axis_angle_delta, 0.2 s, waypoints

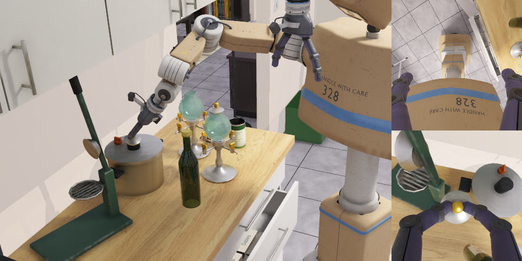R 527 -515 325, 27 -59 -76, -85 -52 10, 11, tips 0 -13 146, 0 15 146. L 281 -43 606, 0 0 -100, 0 -100 0, 126, tips 0 75 146, 0 -74 147. Base. Camera 1209 803 1082, -51 -72 -46, -80 60 -6

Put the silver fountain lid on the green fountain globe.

right position: -0.1 -0.1 0.0; rotation: -0.58 0.77 -0.26 0.1; gripper: 0.0; thumb: 0.0 1.0 -0.4; index: 0.0 -1.5 -0.6
left position: -0.1 -0.1 0.0; rotation: 0.18 -0.98 -0.04 0.1
base: -3.6 0.5 -6.8
